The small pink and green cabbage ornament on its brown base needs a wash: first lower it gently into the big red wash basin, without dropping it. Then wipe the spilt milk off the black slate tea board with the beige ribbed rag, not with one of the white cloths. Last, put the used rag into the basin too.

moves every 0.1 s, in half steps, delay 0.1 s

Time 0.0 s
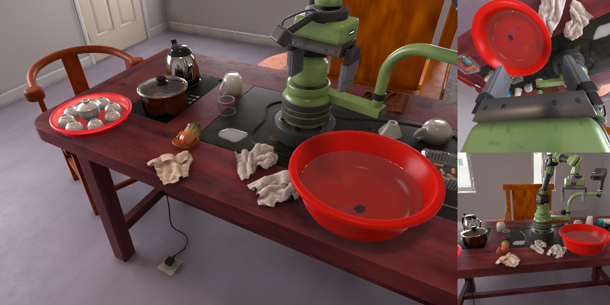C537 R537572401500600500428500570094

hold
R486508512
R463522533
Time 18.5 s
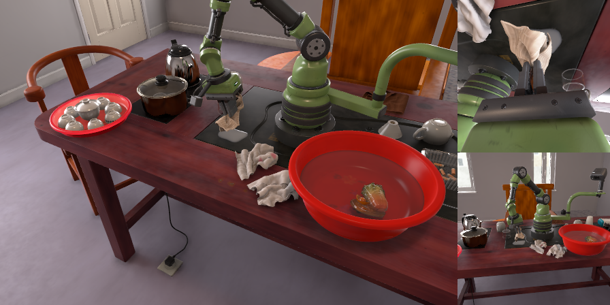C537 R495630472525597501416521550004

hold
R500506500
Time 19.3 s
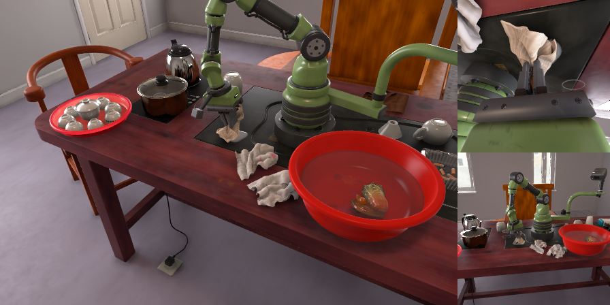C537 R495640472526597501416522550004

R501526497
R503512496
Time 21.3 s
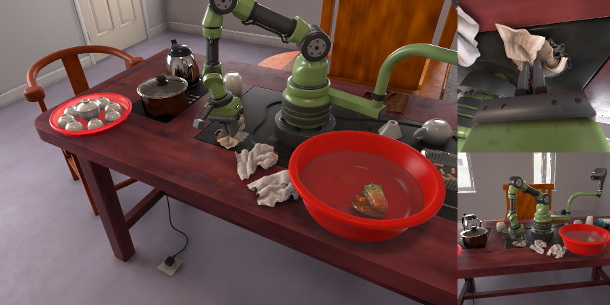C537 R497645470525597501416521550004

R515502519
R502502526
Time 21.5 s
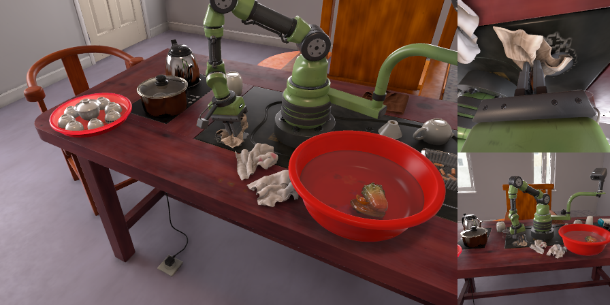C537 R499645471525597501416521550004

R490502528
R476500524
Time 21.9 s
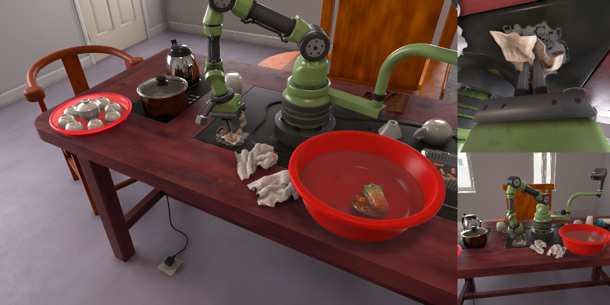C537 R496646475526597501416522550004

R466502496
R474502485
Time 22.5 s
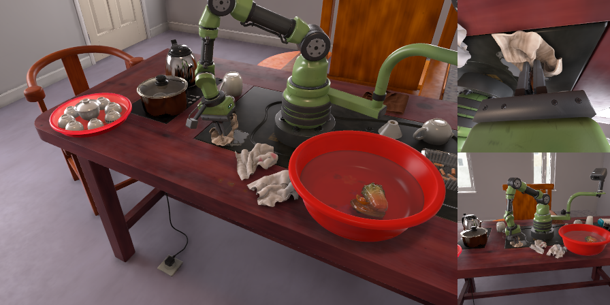C537 R491646471525597501416521550004

R538500482
R542500494
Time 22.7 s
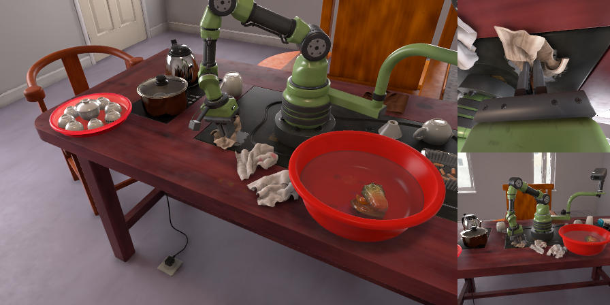C537 R494646469525597501416521550004

R539500509
R529500521
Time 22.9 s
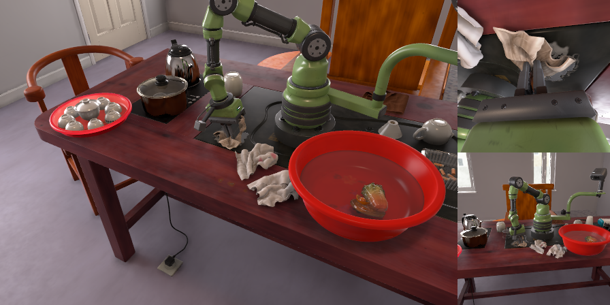C537 R498646469525597501416521550004

R514500531
R498500535
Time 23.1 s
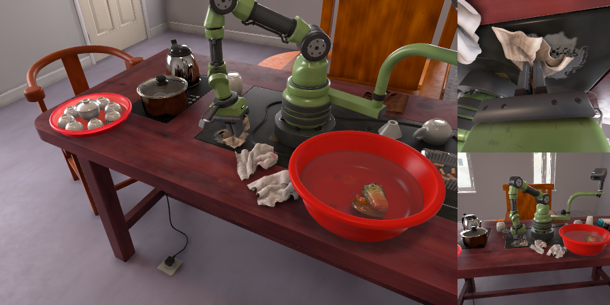C537 R500646471525597501416521550004

R479500534
R465500528
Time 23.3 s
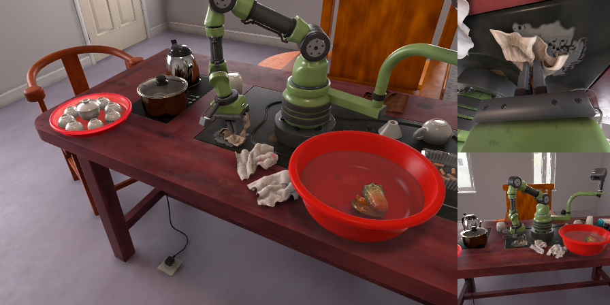C537 R499646474525597501416522550004

R457500516
R457500505
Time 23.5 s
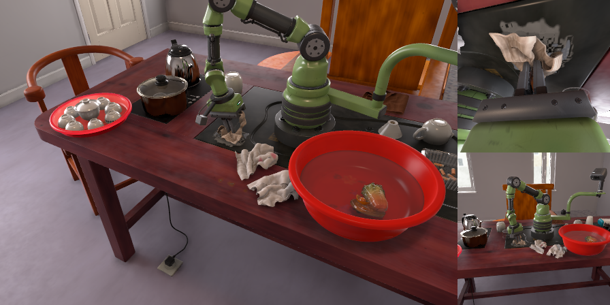C537 R496646476526597501416522550004

R462500488
R472500477
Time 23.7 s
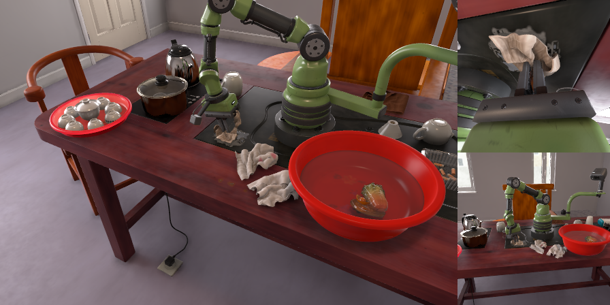C537 R492646476526597501416522550004

R489500467
R507500462
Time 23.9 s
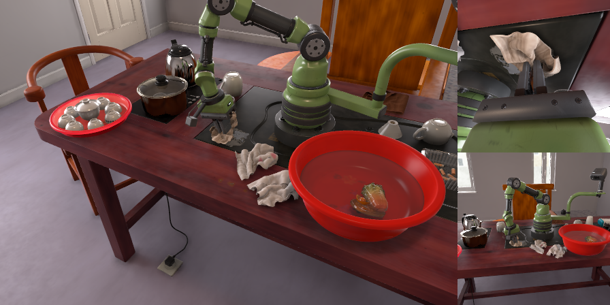C537 R490646474526597501416522550004

R524500464
R537500471
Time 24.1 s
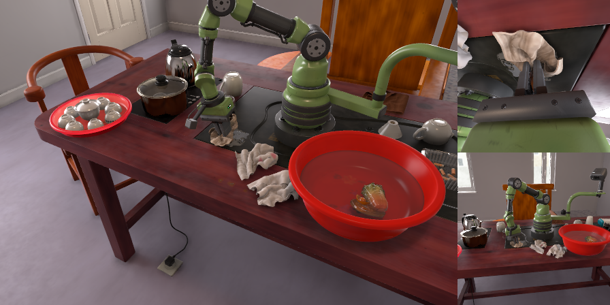C537 R491646471525597501416521550004

R546500484
R546500498
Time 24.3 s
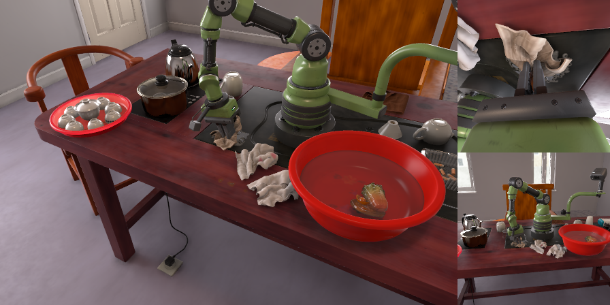C537 R494646468525597501416521550004

R540500515
R528500526
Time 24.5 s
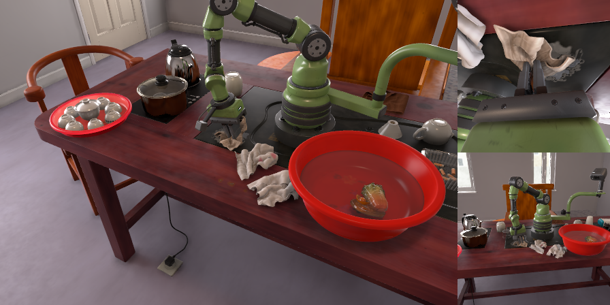C537 R498646468525597501416521550004

R510500536
R491500539
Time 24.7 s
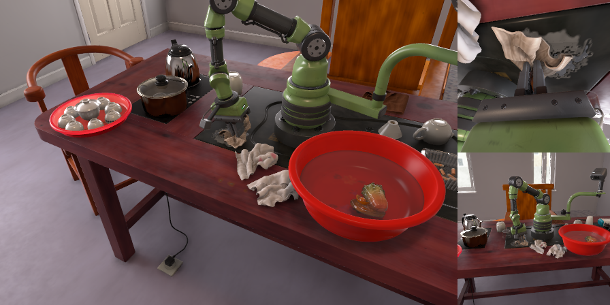C537 R501646472525597501416522550004

R471500536
R460500528
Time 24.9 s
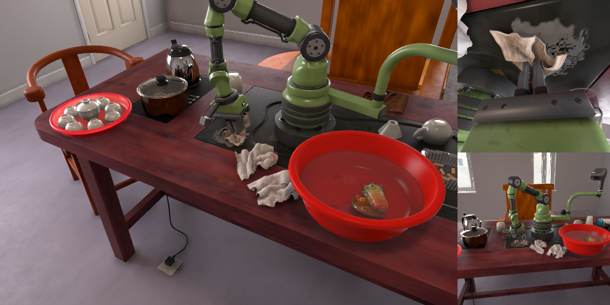C537 R499646474525597501416522550004

R453500514
R454500499
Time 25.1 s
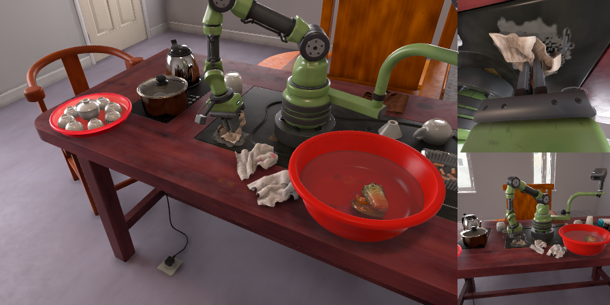C537 R496646477526597501416522550004

R462500484
R475500470
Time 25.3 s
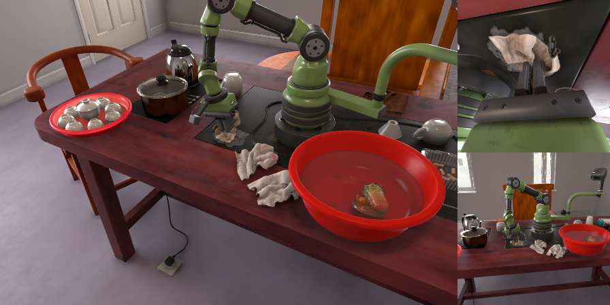C537 R492646476526597501416522550004

R494500463
R512500459
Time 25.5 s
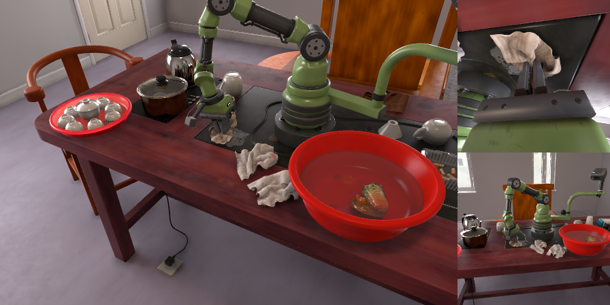C537 R490646474526597501416521550004

R530500463
R544500472
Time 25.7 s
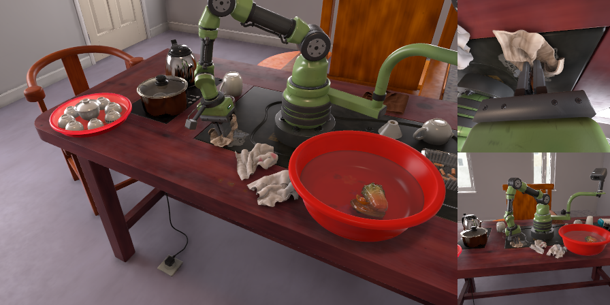C537 R491646470525597501416521550004

R550500487
R549500503
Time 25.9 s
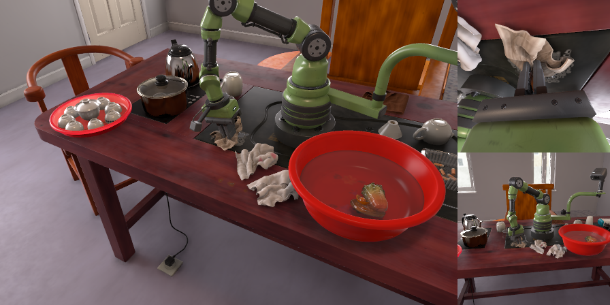C537 R495646468525597501416521550004

R540500520
R524500532
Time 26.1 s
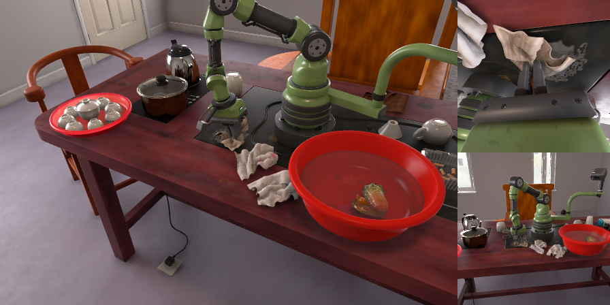C537 R499646468525597501416521550004

R504500541
R484500542
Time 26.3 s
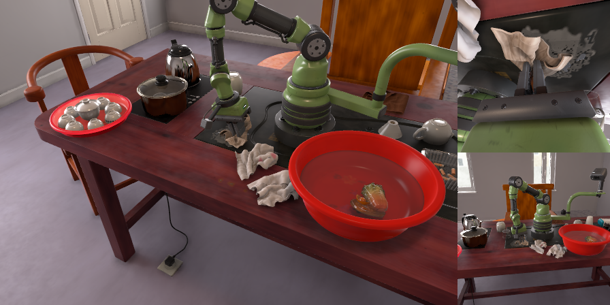C537 R501646472525597501416522550004

R467500536
R454500524
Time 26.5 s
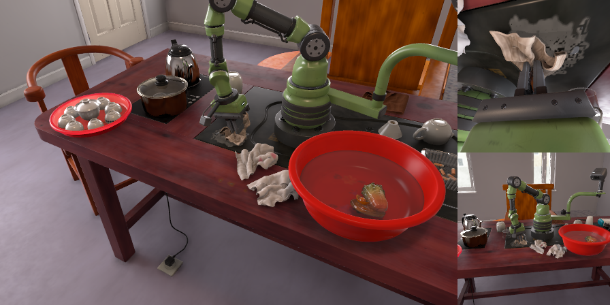C537 R499646475526597501416522550004

R448500509
R452500499
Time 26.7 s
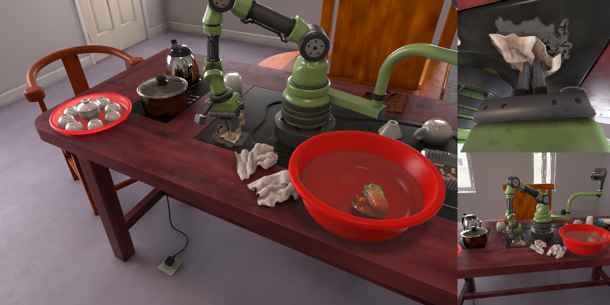C537 R495646477526597501416522550004

R469500496
hold
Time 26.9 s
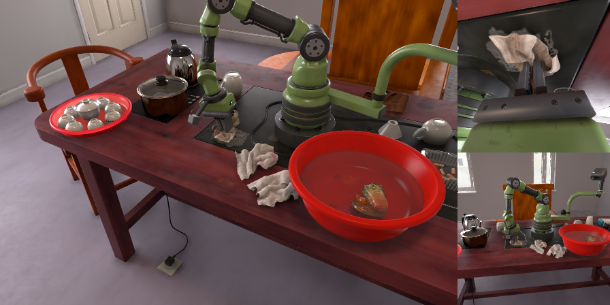C537 R490646477526597501416522550004

hold
hold
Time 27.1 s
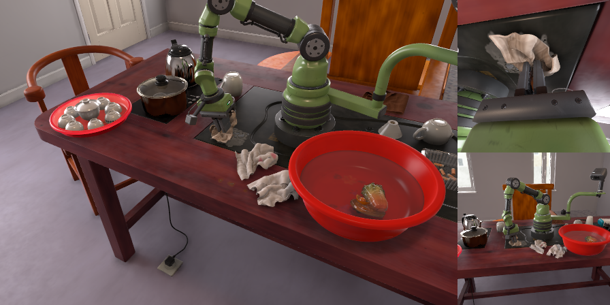C537 R490646477526597501416522550004

R494502489
R489502479
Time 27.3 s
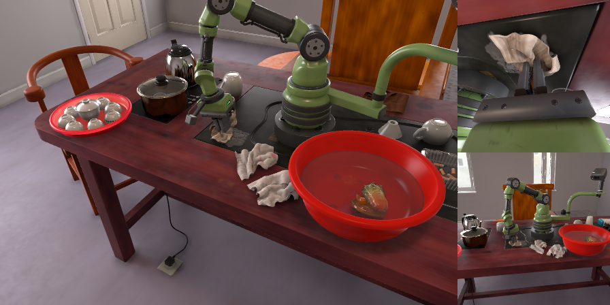C537 R490646477526597501416522550004

R496504468
R511502460
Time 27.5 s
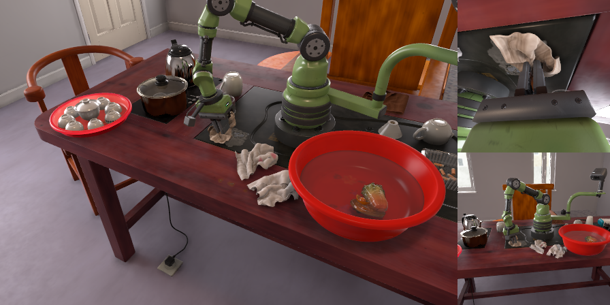C537 R489646475525597501416521550004

R533504460
R550502462
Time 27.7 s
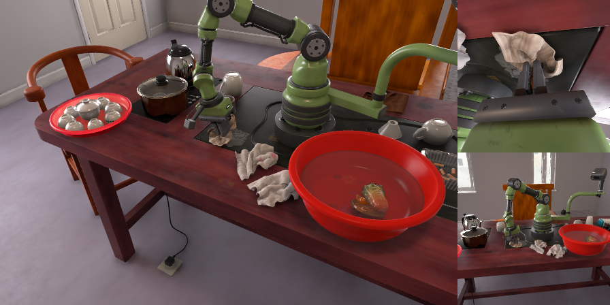C537 R490646471525597501416521550004

R565502472
R569500486
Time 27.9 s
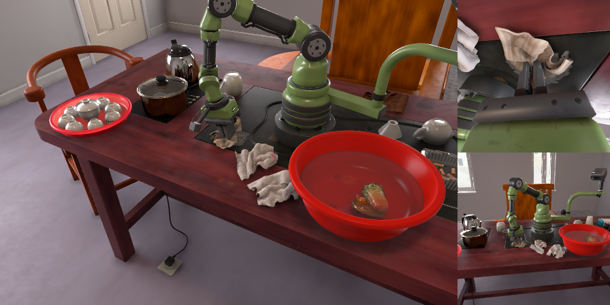C537 R495647468525597501416521550004

R565500504
R556500520
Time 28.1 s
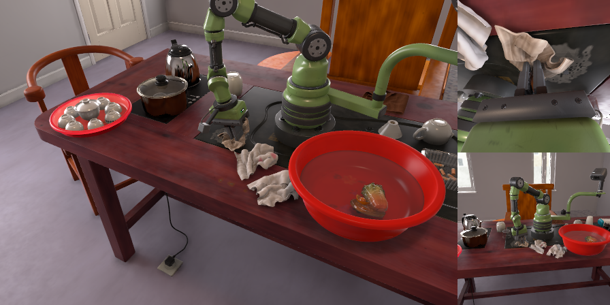C537 R501647467525597501416521550004

R539502536
R523502547
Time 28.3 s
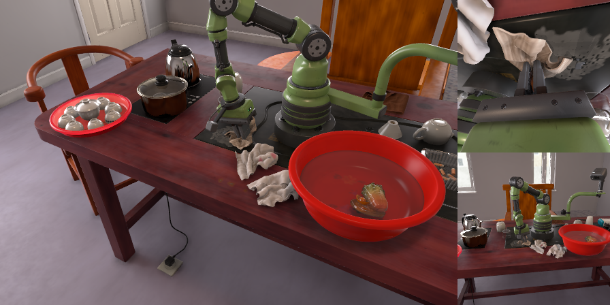C537 R505647469525597501416521550004

R499502553
R476500553
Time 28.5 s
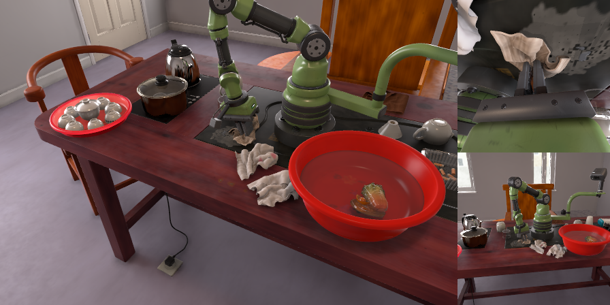C537 R507647473525597501416522550004

R456500549
R441500538
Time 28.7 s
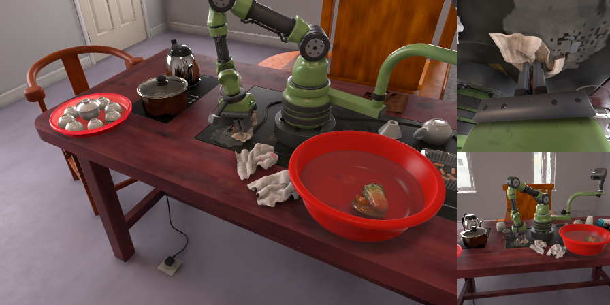C537 R505647478526597500416522550004

R434502521
R432500504
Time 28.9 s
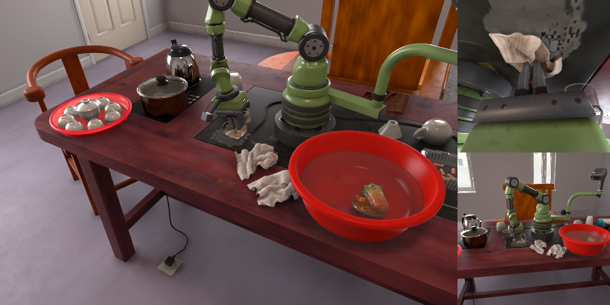C537 R499647481526597501416522550004

R442500485
R454500468
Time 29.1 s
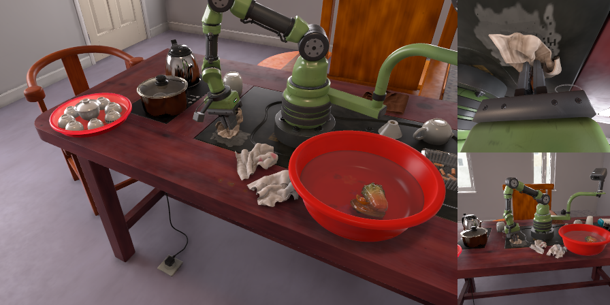C537 R493647481526597501416522550004

R474502455
R494502446
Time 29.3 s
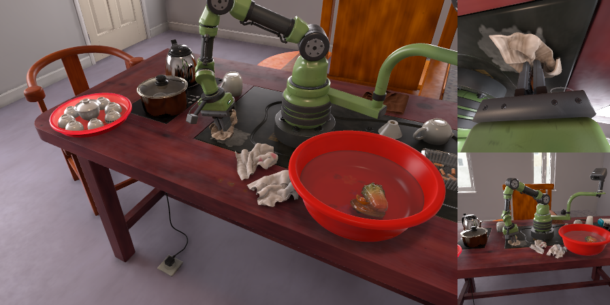C537 R490647478526597501416521550004

R518500445
R538500448
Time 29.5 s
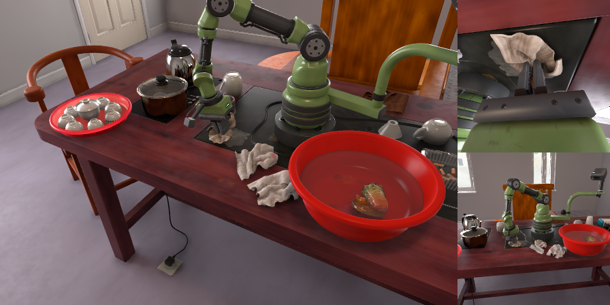C537 R490647472525597502416521550004

R555500459
R565500472
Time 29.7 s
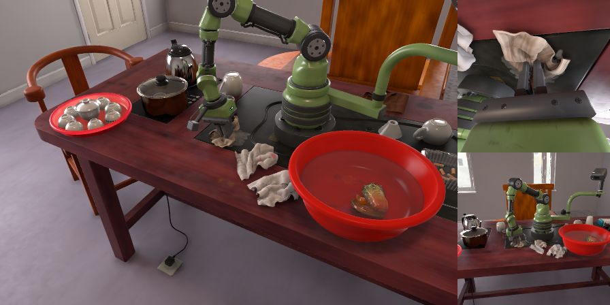C537 R493647469525597501416521550004

R568500491
R564500509
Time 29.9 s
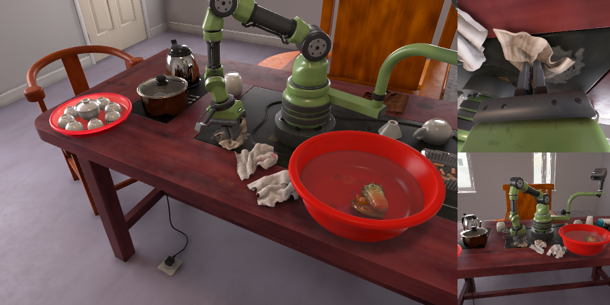C537 R499647467525597501416521550004

R550502526
R532502539
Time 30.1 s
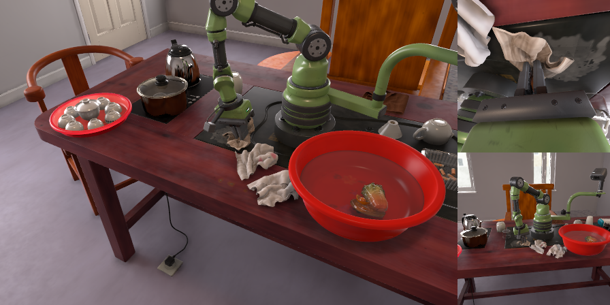C537 R504647468525597501416521550004

R510502549
R491500552
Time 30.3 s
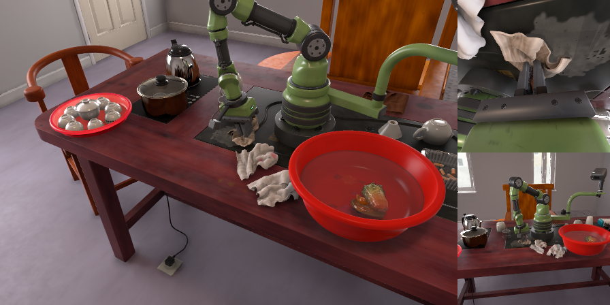C537 R507647472525597501416521550004

R469500548
R454500541
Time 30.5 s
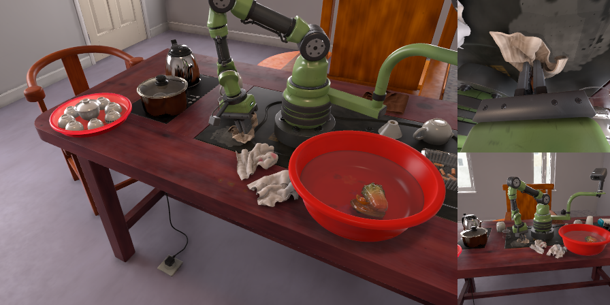C537 R505647477526597501416522550004

R443500528
R440500514
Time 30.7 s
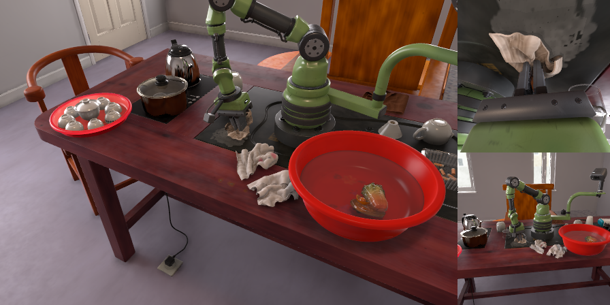C537 R501647480526597501416522550004

R444502496
R454502482
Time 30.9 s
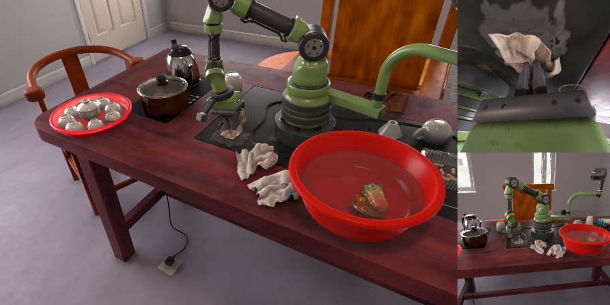C537 R496647481526597501416522550004

R470500469
R483496459
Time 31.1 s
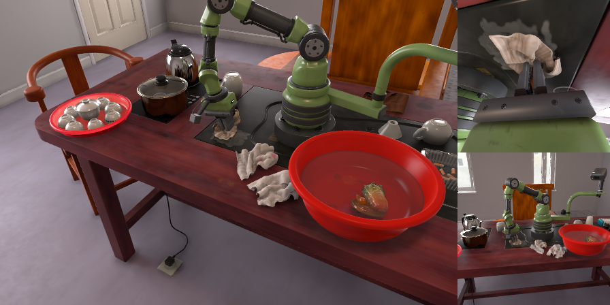C537 R492647479526597501416522550004

R493470461
R496440468
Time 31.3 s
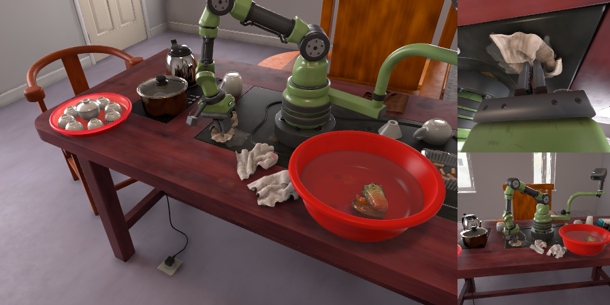C537 R491646475526597501416521550004

R498414479
R500408487
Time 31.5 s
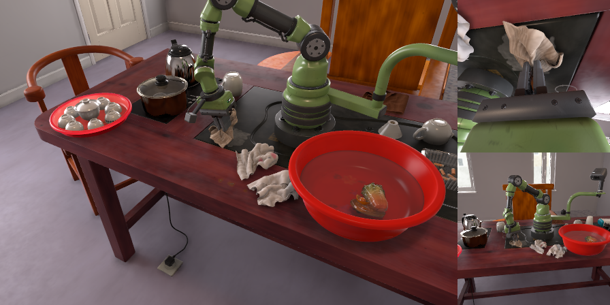C537 R490640473525597501416521550004

R501418493
R502436495
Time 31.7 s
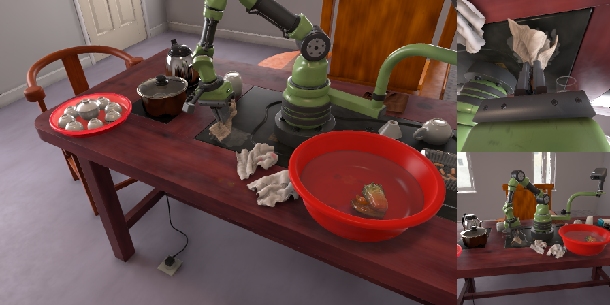C537 R490632472525597501416521550004

R501462497
R502482499
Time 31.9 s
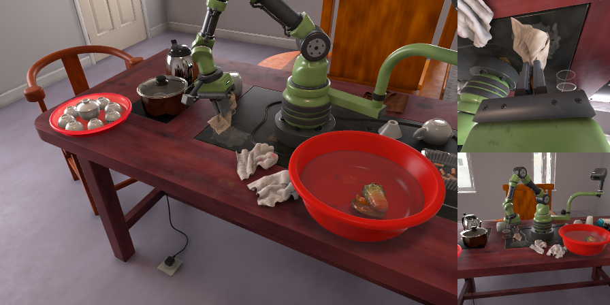C537 R490627471525597501416521550004

hold
hold
